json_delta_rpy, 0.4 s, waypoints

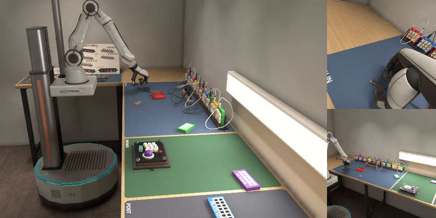R 514 132 21, -9 17 -98, 88 47 -1, 9, tips 25 45 154, 25 89 157, 9 62 106, -14 57 94, -31 55 85. Base. Camera 420 -2109 659, 12 93 -35, 99 -13 1

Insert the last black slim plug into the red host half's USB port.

{"arm": {"position": {"x": -2.8, "y": 5.1, "z": -25.6}, "rotation": {"roll": 0.0, "pitch": 0.0, "yaw": 0.5}, "grip": 0.07, "thumb": {"thumb_x": 0.1, "thumb_y": -0.2, "thumb_z": 0.0}, "index": {"index_x": -0.3, "index_y": 0.1, "index_z": -0.1}, "middle": {"middle_x": -0.3, "middle_y": -0.7, "middle_z": -0.3}, "ring": {"ring_x": 0.0, "ring_y": 0.0, "ring_z": -0.1}, "little": {"little_x": 0.3, "little_y": 0.0, "little_z": 0.1}}, "base": {"forward": 0.1, "left": 0.0, "turn_left": 0.0}}
